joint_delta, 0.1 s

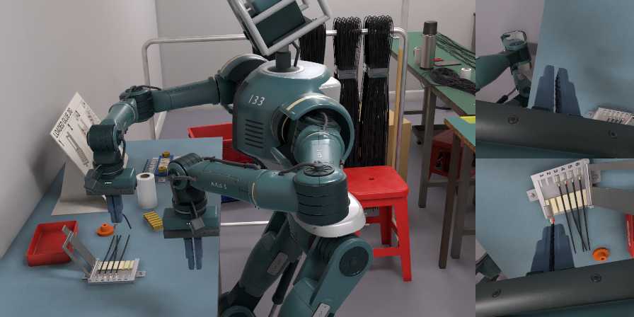R joints 86 8 -84 79 -95 98 1, 469 15 939, -2 -6 -100, 94 -34 0, 2. L joints 103 70 -107 130 91 -84 -47, 339 266 932, -1 1 -100, 96 -30 -1, 5. Torso joints 375. Base. Camera 542 1271 1598, -27 -88 -39, -95 31 -4

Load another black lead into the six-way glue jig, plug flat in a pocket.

R463482469468464455464498 L500500500500500500500503 B500500500
